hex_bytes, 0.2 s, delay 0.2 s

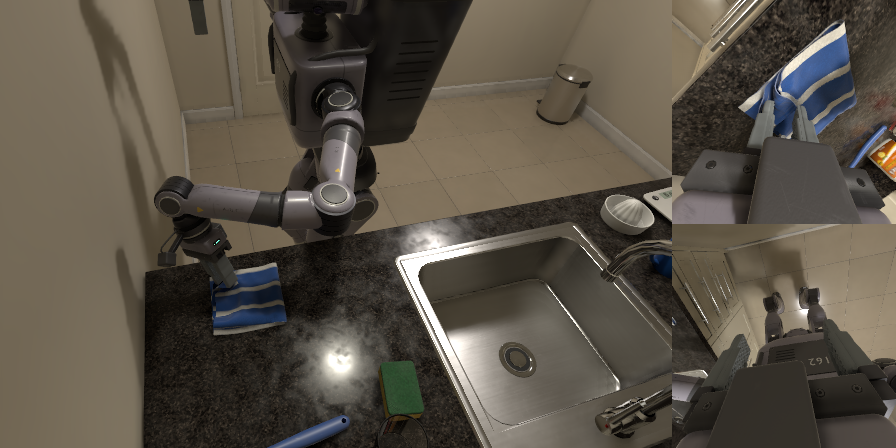R -288 402 985, 0 100 0, -29 0 96, 94. L -183 733 498, 35 91 -22, 78 -41 -47, 26. Camera 1677, 5 74 67, 100 -7 0

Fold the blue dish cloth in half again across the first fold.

8008008008008008000007FB8B57269DF7FD7FDB9B
